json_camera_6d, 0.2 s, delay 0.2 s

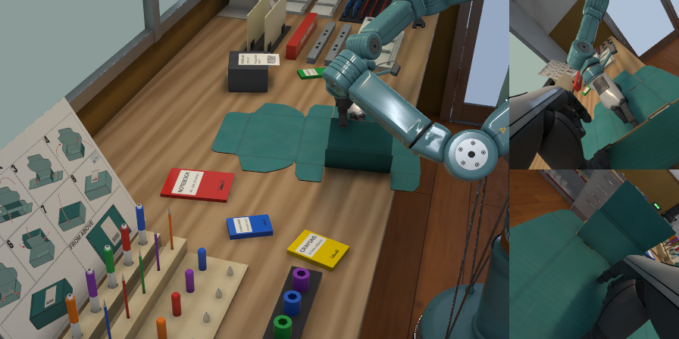R 252 -81 1703, -1 84 55, -26 53 -81, 75, tips 15 -15 122, 15 107 123, 6 43 75. L 196 -123 1533, 1 70 71, -6 71 -70, 29, tips 16 -16 107, 16 -78 108, 6 -44 74. Base. Camera 879, 1 -84 -55
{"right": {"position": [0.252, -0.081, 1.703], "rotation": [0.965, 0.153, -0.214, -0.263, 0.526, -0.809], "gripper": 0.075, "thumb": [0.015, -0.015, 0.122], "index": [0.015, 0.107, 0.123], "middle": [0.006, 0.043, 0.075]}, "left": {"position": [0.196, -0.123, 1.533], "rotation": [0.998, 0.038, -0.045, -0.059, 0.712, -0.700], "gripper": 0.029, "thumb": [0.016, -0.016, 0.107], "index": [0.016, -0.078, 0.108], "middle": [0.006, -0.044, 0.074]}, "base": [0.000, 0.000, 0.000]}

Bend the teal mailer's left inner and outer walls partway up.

{"right": {"position": [0.253, -0.070, 1.712], "rotation": [0.965, 0.148, -0.215, -0.261, 0.522, -0.812], "gripper": 0.060, "thumb": [0.013, -0.006, 0.124], "index": [0.016, 0.092, 0.127], "middle": [0.007, 0.043, 0.075]}, "left": {"position": [0.107, -0.095, 1.524], "rotation": [0.981, -0.105, 0.164, 0.190, 0.696, -0.692], "gripper": 0.029, "thumb": [0.016, -0.016, 0.107], "index": [0.016, -0.078, 0.108], "middle": [0.006, -0.044, 0.075]}, "base": [0.000, 0.000, 0.000]}
